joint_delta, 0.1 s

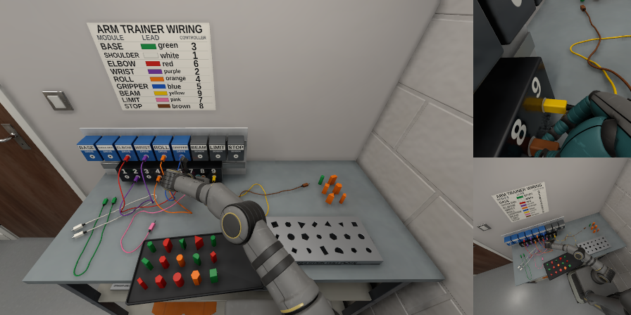R joints -29 70 34 44 100 -77 6, 616 307 60, 78 19 -60, -7 -93 -37, 0, tips 12 32 104, 13 51 106, 6 38 53. Torso joints 534. Base. Camera 23 158 667, 77 -1 -63, -1 -100 0

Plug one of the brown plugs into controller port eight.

R502494500512498503508500t503521491i505474488m500500500 B500500500
